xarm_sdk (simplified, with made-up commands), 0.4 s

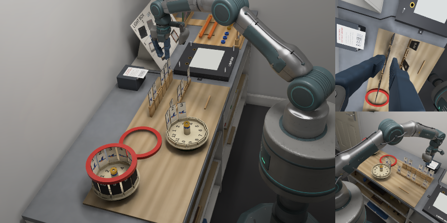R 560 -490 209, -1 0 -100, -95 32 1, 16. Base. Camera 455 1032 1175, 6 -75 -65, -100 -2 -7
arm.set_servo_cartesian([559.6, -490.0, 209.3, 179.6, 0.0, -108.6])
arm.set_gripper_position(151)
base.move(0.0, 0.0, 0.0)

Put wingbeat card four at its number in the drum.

arm.set_servo_cartesian([560.9, -493.1, 197.4, 179.9, -0.2, -108.0])
base.move(0.1, -0.1, 0.0)
